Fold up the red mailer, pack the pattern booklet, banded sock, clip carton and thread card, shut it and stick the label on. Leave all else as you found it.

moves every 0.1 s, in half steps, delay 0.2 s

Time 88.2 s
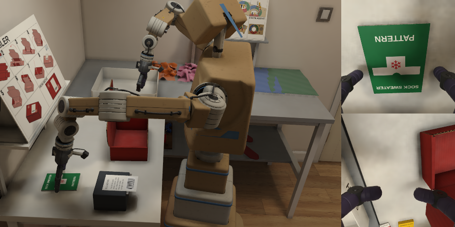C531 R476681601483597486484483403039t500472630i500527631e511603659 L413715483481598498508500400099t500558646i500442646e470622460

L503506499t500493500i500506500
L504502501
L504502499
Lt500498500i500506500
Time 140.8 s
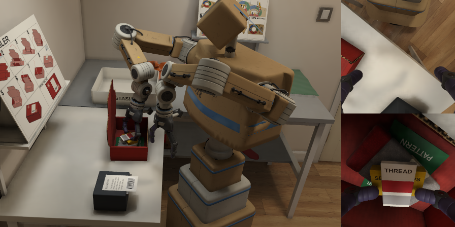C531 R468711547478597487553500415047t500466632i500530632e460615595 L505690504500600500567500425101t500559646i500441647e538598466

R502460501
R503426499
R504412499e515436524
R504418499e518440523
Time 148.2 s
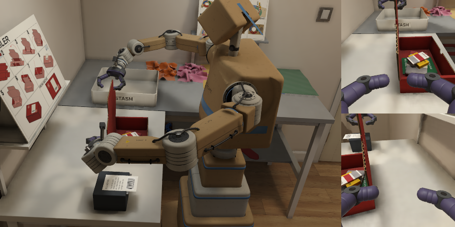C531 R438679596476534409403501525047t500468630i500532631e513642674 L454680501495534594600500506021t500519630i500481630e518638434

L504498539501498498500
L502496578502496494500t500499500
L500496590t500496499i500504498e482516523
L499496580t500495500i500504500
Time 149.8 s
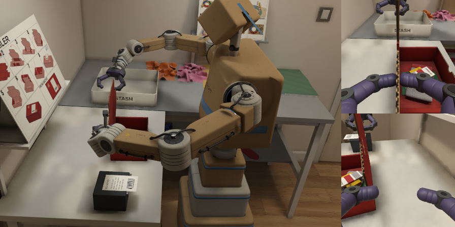C531 R438679592478535409403502524047t500468630i500532631e511642672 L453680520494534594600497508000t500509630i500493631e515642438

R510496489 Li500520486
R515496492 Lt500487491
R519498494
R524496491e504494508
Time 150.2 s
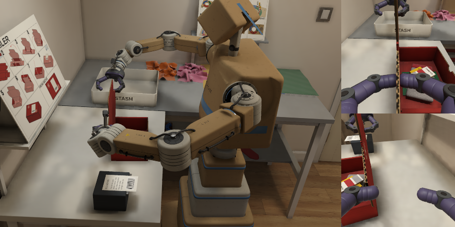C531 R439679589478535409403503524047t500468630i500532631e511642672 L453680520494534594600497508000t500508629i500493630e515642438

R529496489t500499500e510498509 Li500520485
R532496487e510502509
R535496484
R537496478500498500500t500496502
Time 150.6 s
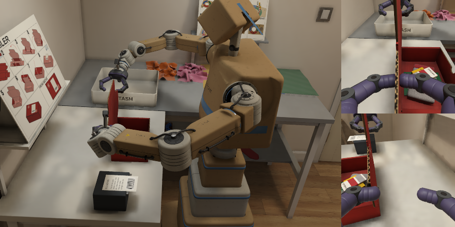C531 R443679588479535409403503524045t500470628i500532631e512642674 L453680520494534594600497508000t500508629i500493630e515642438

R535496470500492500500t500495503
R530496459500484500500t500494504
R525496449498478499500t500493505
R519496441497474501500t500494507i500499500 L505496516500502500500
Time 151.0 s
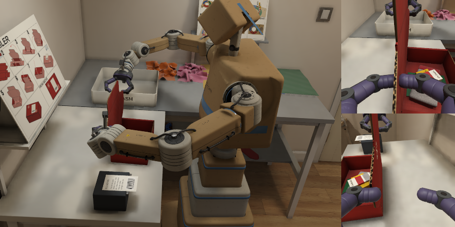C531 R450679585482535408402503520044t500471626i500532631e515642677 L453680518493534594600497508000t500507628i500492629e515642438

R510504444499468502500t500495506
R500508460500468500500t500499503
R499504477500480500500t500500501 L504496501
R501498490500492500500t500501500
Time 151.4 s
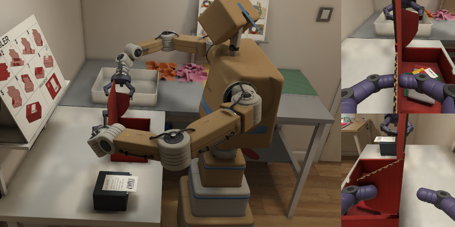C531 R453679576502534406400503499050t500465632i500531631e507642668 L453680520494534594600497508000t500507628i500493630e515642438

Rt500501500
Rt500502500
hold
R504498495t500504499i500498500
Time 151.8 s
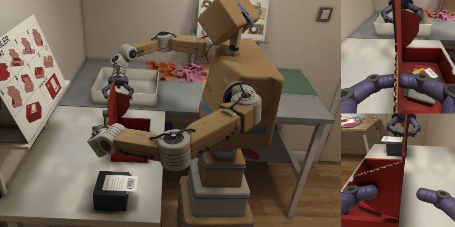C531 R453680574508534406400503492048t500466632i500531631e503641663 L453680520494534594600497508000t500507628i500493630e515642438

R504498487i500495499
R504496476t500507497i500489496
R504496470t500510495i500483492
R501498471t500514495i500481492
R499498477t500512496i500483494
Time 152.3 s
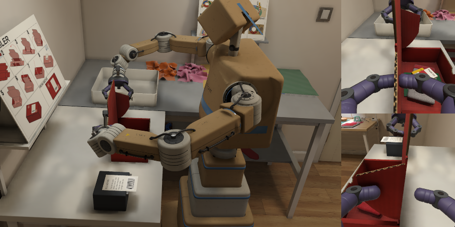C531 R453680571508534406400503492035t500472630i500524629e502641661 L453680520494534594600497508000t500507628i500493630e515642438

R496496480t500507499i500491499
R497496484t500506500i500492500
R496496488t500507499i500493499
R494496492t500508499i500491498
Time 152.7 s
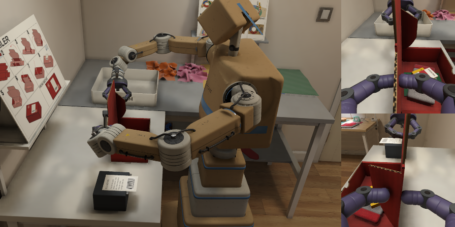C531 R452680567508534406400503492011t500482626i500510623e501642659 L453680520494534594600497508000t500507628i500493630e515642438

R496496494t500509498i500490497
R497498495t500509498i500489497
R497498495t500510497i500488496
Rt500511496i500486494
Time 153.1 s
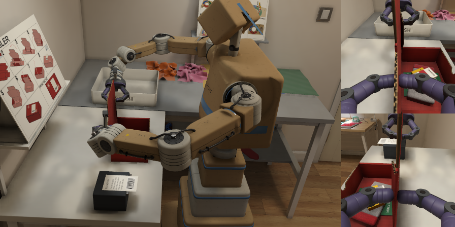C531 R451680566508534406400503493002t500487626i500506624e500642657 L453680520494534594600497508000t500507628i500493630e515642438

R500496494t500512494i500485492
R503496492t500513493i500483490
Lt500491494i500517490
Lt500497498i500506497
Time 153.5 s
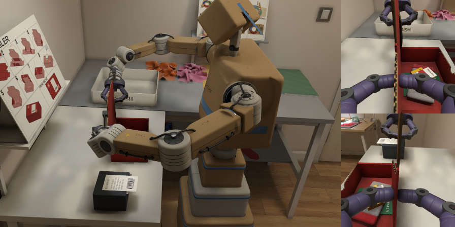C531 R450680566508534406400503493001t500488628i500506626e499642656 L453680519494534594600497508000t500507628i500492630e515642438

Lt500501500i500499500
Lt500503500i500497500
Lt500505501i500495501
Rt500512492i500484489 Lt500518501i500482500
Rt500508495i500489493 Lt500523502i500477500
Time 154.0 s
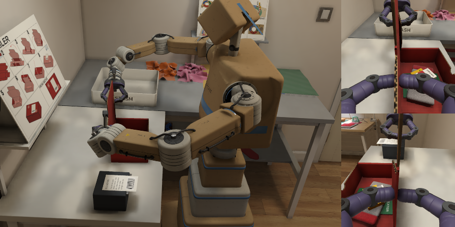C531 R450680565508534406400503492000t500489629i500506628e499642655 L453680520494534594600497507002t500509628i500491630e515642438

Rt500505497i500493496 Lt500518502i500481501
hold
hold
Rt500507496i500492495 L503498492i500499500
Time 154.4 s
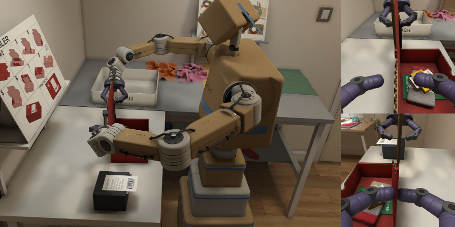C531 R450680565508534406400503492000t500489629i500506628e499642656 L453680520494534594600497507042t500530630i500472630e515642438

L504498461
L507496427t500500499
L509496410500498500500
L503496413500494500500
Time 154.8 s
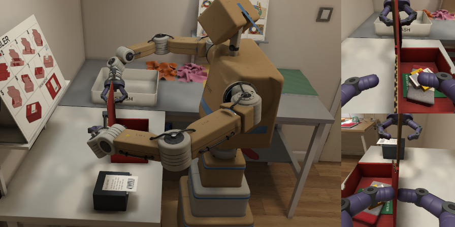C531 R450680565508534406400503493000t500489630i500506628e499642656 L453680515494534594600497508048t500532631i500468631e517641436

L491496438500484500500
L478494470498474499500
L473494487498470499500
L472494489498468499500
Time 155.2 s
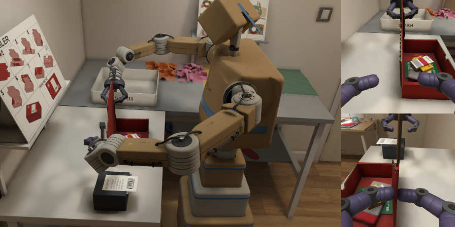C531 R450680565508534406400503493000t500489629i500506628e499642656 L452680499486534593599497516048t500532630i500468631e522641430

L476494490500474500500
L485494493499482502500
L492494497499488502500
hold
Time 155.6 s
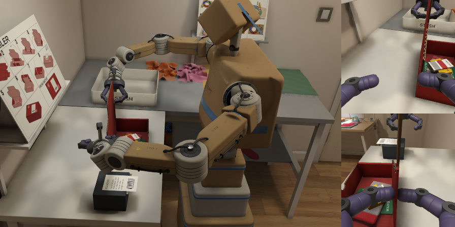C531 R450680565508534406400503493000t500489630i500506628e499642656 L445679497469535588594497535048t500533630i500468631e527643427

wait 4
R504496501
hold
L504496501
hold
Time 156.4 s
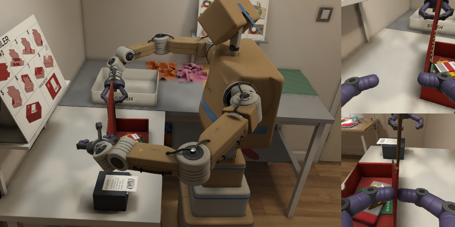C531 R450680565508534406400503493000t500489630i500506628e499642656 L445679497465535587592497538048t500533630i500468631e527644426

hold
L503498511500502500500
R504498501 L504498520500504500500
L503496522
L503496518e489494507
L508496513
